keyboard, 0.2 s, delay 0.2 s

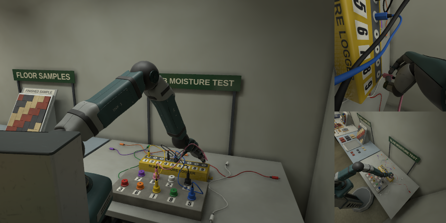R 191 511 1006, 70 72 4, -1 -4 100, 2, tips 18 33 109, 18 56 108, 6 45 63. Base. Camera 597, 0 25 97, 100 0 0

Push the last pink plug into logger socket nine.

> x2
